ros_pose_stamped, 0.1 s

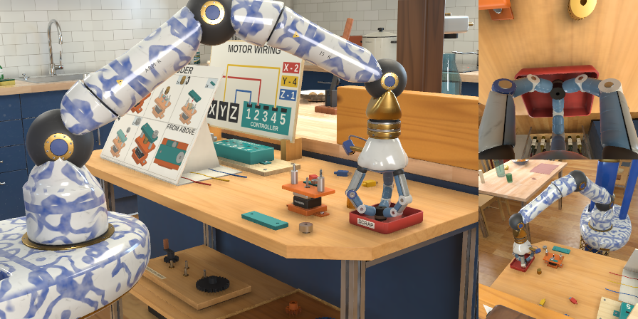R 486 -381 13, -1 0 -100, 72 -69 -1, 17, tips 0 -18 132, 14 7 132, -13 8 132. Base. Camera -508 -945 375, 72 66 -22, 67 -74 -3
pose: {position: {x: 0.4856, y: -0.3814, z: 0.0128}, orientation: {x: -0.919, y: -0.393, z: 0.003, w: 0.003}}
gripper: {position: 0.0171}
thumb: {thumb_x: 0.0000, thumb_y: -0.0181, thumb_z: 0.1323}
index: {index_x: 0.0144, index_y: 0.0071, index_z: 0.1324}
middle: {middle_x: -0.0135, middle_y: 0.0077, middle_z: 0.1319}
base: {forward: 0.0000, left: 0.0000, turn_left: 0.000}

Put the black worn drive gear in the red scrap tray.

pose: {position: {x: 0.4857, y: -0.3814, z: 0.0145}, orientation: {x: -0.922, y: -0.387, z: 0.003, w: 0.003}}
gripper: {position: 0.0189}
thumb: {thumb_x: 0.0000, thumb_y: -0.0188, thumb_z: 0.1319}
index: {index_x: 0.0154, index_y: 0.0081, index_z: 0.1324}
middle: {middle_x: -0.0145, middle_y: 0.0087, middle_z: 0.1319}
base: {forward: 0.0001, left: -0.0002, turn_left: 0.000}
